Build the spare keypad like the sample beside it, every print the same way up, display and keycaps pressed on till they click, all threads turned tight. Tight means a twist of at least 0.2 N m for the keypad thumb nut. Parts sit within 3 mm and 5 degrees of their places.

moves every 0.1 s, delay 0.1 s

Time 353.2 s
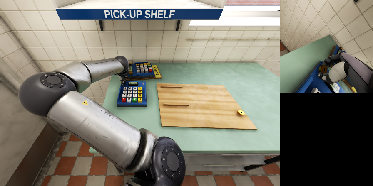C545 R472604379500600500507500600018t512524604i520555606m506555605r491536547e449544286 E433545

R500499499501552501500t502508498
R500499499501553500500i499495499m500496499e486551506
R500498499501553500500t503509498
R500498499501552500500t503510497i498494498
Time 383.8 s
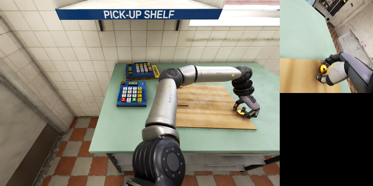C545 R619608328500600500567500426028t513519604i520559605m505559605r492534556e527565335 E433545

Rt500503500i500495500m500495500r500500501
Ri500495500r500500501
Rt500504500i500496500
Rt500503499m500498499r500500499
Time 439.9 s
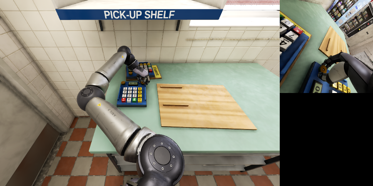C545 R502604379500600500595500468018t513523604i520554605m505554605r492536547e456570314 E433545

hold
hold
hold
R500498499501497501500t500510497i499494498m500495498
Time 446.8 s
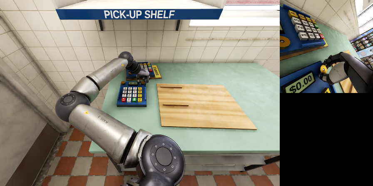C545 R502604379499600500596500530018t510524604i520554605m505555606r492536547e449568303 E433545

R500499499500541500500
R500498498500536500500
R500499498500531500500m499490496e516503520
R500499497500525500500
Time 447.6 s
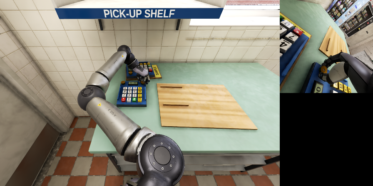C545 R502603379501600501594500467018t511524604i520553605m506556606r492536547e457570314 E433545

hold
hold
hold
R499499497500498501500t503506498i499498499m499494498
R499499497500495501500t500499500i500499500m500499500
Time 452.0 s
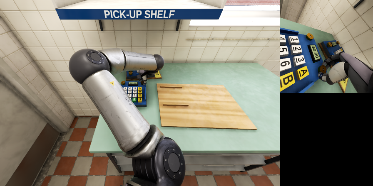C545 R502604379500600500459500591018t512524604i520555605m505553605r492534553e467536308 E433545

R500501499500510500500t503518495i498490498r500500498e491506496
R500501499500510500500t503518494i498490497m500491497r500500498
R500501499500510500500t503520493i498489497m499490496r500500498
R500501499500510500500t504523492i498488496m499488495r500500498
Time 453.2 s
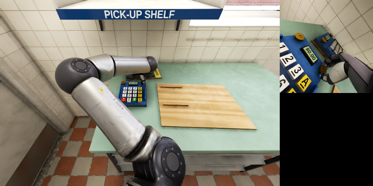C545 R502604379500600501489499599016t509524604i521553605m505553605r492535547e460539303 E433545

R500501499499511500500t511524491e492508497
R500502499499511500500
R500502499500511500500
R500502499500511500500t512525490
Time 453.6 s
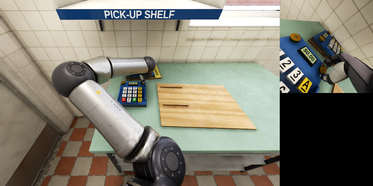C545 R502604379500600500501500600015t508525604i521553605m505553605r492536547e458541302 E433545

R500502499500511500500
R500502499500511500500
R500502499500511500500t514525490
R500502499500511500500
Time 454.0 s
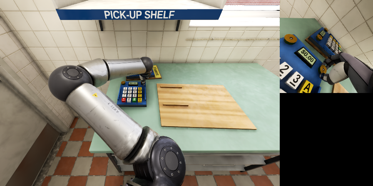C545 R502604380500600501510499599015t508525603i521553605m505553605r492536547e456542301 E433545

R500502499500510500500
R500502499500508500500t515525489i497488495
hold
hold
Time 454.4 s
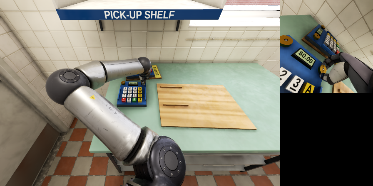C545 R502604379500600501520499598015t508525603i521553605m505552605r492536547e455544300 E433545

Rt515524490i496486495
R498501500
hold
Rt513518493i498488496m500493496
Rt505506499i499496499m500497499
Rt500499500i500501500m500501500
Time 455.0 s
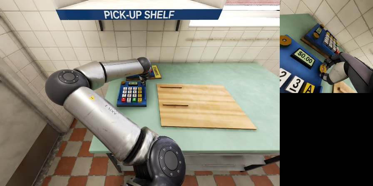C545 R502604379500600501522499598015t509525603i520555605m504551605r492536547e454544299 E433545

Rt500498500i500502500m500502500
Rt501497500i500503500m500503500
Rt501497500i500504500m500504500
Rt503493500i500507500m500510500r500499504
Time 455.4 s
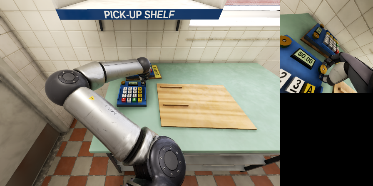C545 R502605379500600501522499597021t508522603i520557605m504554605r492536547e454544299 E433545

Rt505493501i500504500m501510500
Rt504496501m501505500r500499505
Rt502499501r500499505
hold
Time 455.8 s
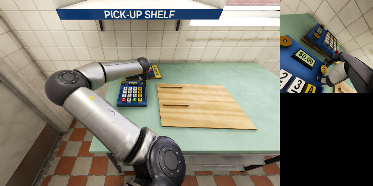C545 R502605379500600501522499597034t512516604i520562605m505563605r492534553e454544299 E433545

Rt500501500r500500503
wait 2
R500497499t500505500i499495500m500496500
R500496499
R500495499i500495500m500496500
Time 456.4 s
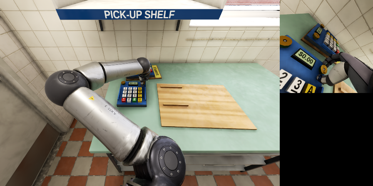C545 R502605379500600501522499597031t512517604i520561605m505562605r492534555e454544299 E433545

Rt500504500i500495500m500496500
R500498499t500504500i500495500m500496500
Rt500499500i500495500m500496500
Rt500499500i500501500m500496500
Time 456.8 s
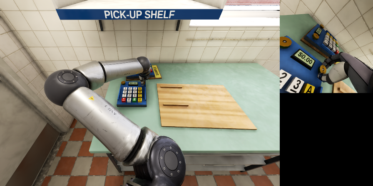C545 R502604379500600501522499597022t513522605i520555606m505556605r492534555e454544299 E433545

Rt500502499i500498499m500501500
R500500498500503500500t501512497i499493498m500496498r500500499
R500500498500506500500t502520494i498489497m500492496r500500497
R500500499500508500500t501516495i498491497m500492497
R500500499500509500500t501518495i498490497m499492497e494511499
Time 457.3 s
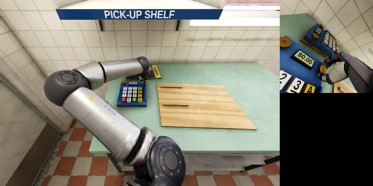C545 R502604379500600501525499597018t513523604i520554605m505555604r492534554e454544299 E433545

R500500499500510500500r500500498
R500500499500510500500t503518495r500500498
R501501499500510500500t504520493i498489496m500490496r500500498
R501501499500510500500t504522492i498487496m500489496r500500498
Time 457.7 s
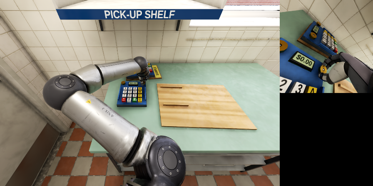C545 R502604379500600501534499594018t511524604i520554605m504554604r492534551e452547298 E433545

R501501499500510500500t505524490i498486495m500488495r500500498
R501501499500511500500r500500498
R501501499500511500500r500501498
R501501498499511500500t507524491
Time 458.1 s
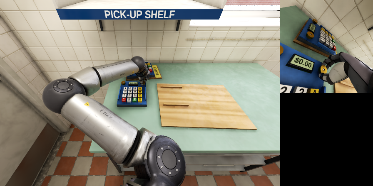C545 R502604379500600501545499589016t510524604i521553605m504554604r492534549e450551297 E433545

R501501498500510500500
R501501498500510500500
R501501498500510500500t509524491r499501499
R501501498500511500500
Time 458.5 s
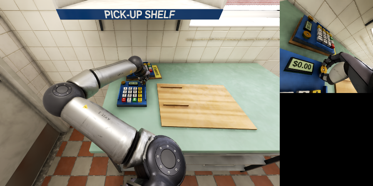C545 R502604379500600501553499585016t509525603i521553605m504554604r492535548e449553297 E433545

R501501498499511500500
R501501498499511500500
R501501498499511500500
R501501498500511500500t512524491i496485495
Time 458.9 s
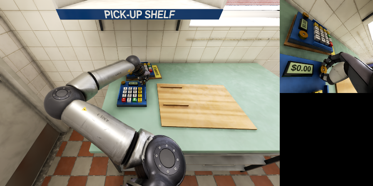C545 R502604379500600500563500578015t508525603i521553605m504553604r491536547e448556297 E433545

R500501499500511500500
R500501499500510500500e497515502
R500501499500510500500
R500501499500510500500
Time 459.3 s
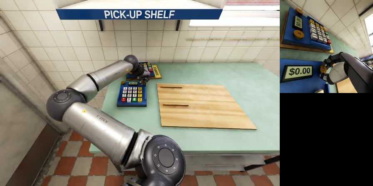C545 R502604379500600501570499571015t509525603i521553605m505553604r491536547e447559297 E433545

R499501499500511500500t513524490i497485494m500491496
R499501499500510500500
R499501499500508500500
hold
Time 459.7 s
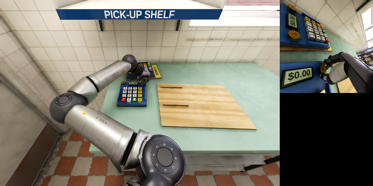C545 R502604379500600501577499564015t508525603i521553605m505553604r491536547e447563298 E433545

Rt515524491i496484494m500490496
R499501500
hold
hold
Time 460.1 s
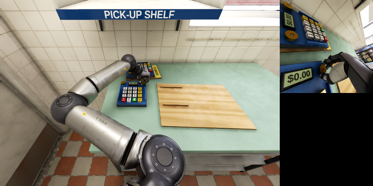C545 R502604379501600501580499561015t508525604i521553605m505553604r491536547e447563298 E433545

Rt509513496i498491497m500495498
Rt500501500i501500500m499500500
Rt500499500i500502500m500502500
Rt501497500i500503500m500503500
Rt502497500i499504500m500503500
Rt503493500i500507500m500507500r500499502
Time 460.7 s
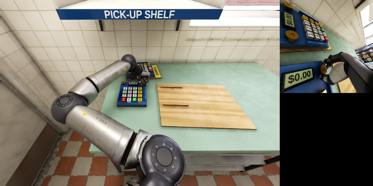C545 R502605379500600501580499560020t507523604i521556605m505556604r491536547e447564298 E433545

Rt503494501i499506500r500498505
Rt503496501i499503500m500504501r501498505
Rr501499505
Rt502500500r500500504
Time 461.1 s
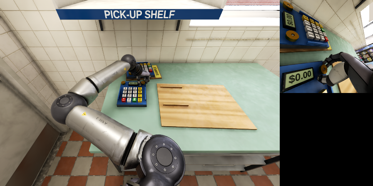C545 R502605379500600501580499560033t511517605i520562605m505562605r492534552e447564298 E433545

Rr500500503
Rt501500500
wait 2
R499490499500499500500
R497482499500496500500
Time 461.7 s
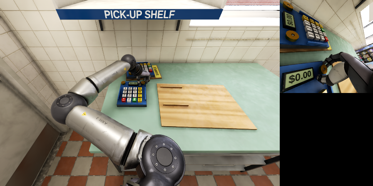C545 R502605379500600501580499560033t512517604i520562605m505562605r492534555e447563298 E433545

R493478499500487500500
R489480499500475500500e502473490
R484485499500464500500e504465486
R479488499500457500500e508459486
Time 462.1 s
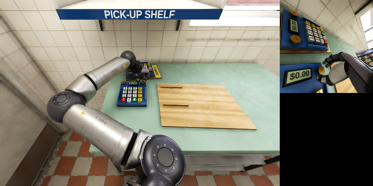C545 R500600379500600500573500569033t512517604i520562605m505562605r492534555e447559297 E433545

R476491499500453500500e513455487
R474494499500451500500e517455491
R474497499500450500500e521458496
R473498500501450500500e523463502
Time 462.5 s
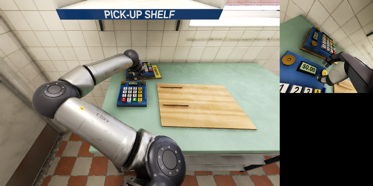C545 R492597379500600500527500596033t512517604i520562605m505562605r492534555e452543292 E433545

R473499500501450500500e524468507
R473500500501450500500e525473511
R473500500501450500500e525479515
R474501499501451500500
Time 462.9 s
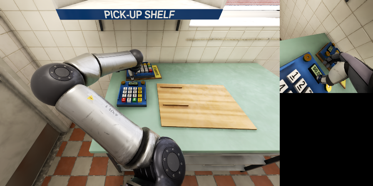C545 R484597379500600500475500597033t512517604i520562605m505562605r492534555e459534295 E433545

R475501499501454500500
R477501499501459500500
R479501499500470500500
R480500499500481500500
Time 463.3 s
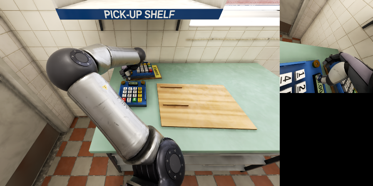C545 R477597379500600500437500577033t512517604i520562605m505562605r492534555e464531299 E433545

R485500499
hold
hold
hold
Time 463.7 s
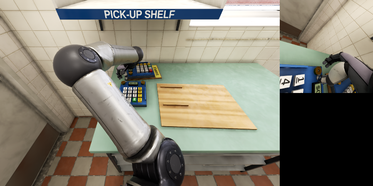C545 R472598379500600500425500566033t512517604i520562605m505562605r492534555e466530300 E433545

hold
R500506500e497505503
R500512500
R500517500
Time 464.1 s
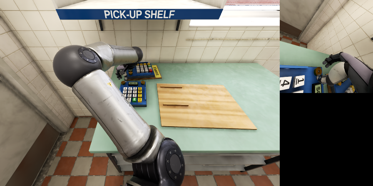C545 R472598379500600500425500566033t512517604i520562605m505562605r492534555e466531301 E433545

R500517500
R500512499
hold
hold
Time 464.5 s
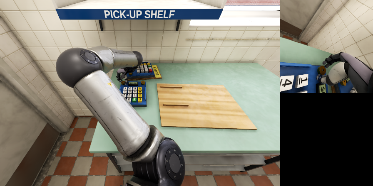C545 R472603379500600500425500566033t512517604i520562605m505562605r492534555e465533302 E433545

hold
hold
R501499499t500505500i500494500m500495500
hold
Rt500505500i500494500m500495500
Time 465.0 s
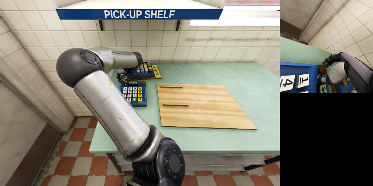C545 R472604379500600500425500566028t513519604i520559606m505559605r492534555e465533302 E433545

Rt500504500i500494500m500495500
Rt500504500i500494500m500495500
Rt500499500i500499500m500497500
Rt501510497i499494498m500496498r500500499
Rt502520493i498490496m500492496r500500498
R501500499500503500500t502520493i498489496m500491496r500500497
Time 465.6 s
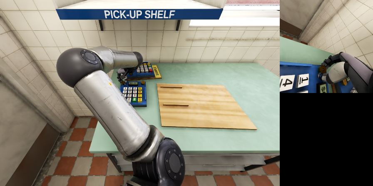C545 R472604379500600500425500566019t513523604i520554606m505554605r492534555e465533302 E433545

R501500499500506500500t502518495i498490497
R500500499500509500500m500492497r500500498
R500500499500510500500r500500498
R500500500500510500500r500500498
